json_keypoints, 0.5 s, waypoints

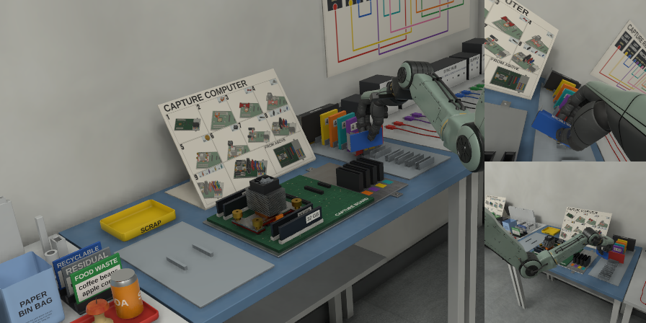R 719 -288 898, 28 1 -96, 89 -38 25, 12, tips 19 40 149, 30 70 150, 8 70 149, -13 51 67. Base. Camera -389 1007 1493, 74 -56 -36, -63 -76 -11
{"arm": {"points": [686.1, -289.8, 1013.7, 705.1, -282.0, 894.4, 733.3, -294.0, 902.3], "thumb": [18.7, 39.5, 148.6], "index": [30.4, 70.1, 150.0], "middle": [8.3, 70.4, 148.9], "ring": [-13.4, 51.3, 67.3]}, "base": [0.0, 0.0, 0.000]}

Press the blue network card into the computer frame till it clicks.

{"arm": {"points": [678.3, -166.6, 1036.9, 702.1, -174.3, 919.1, 712.9, -190.4, 924.0], "thumb": [21.3, 54.1, 144.3], "index": [29.8, 63.2, 148.1], "middle": [7.9, 64.9, 146.6], "ring": [-13.3, 50.5, 67.8]}, "base": [-0.1, 0.0, 0.000]}
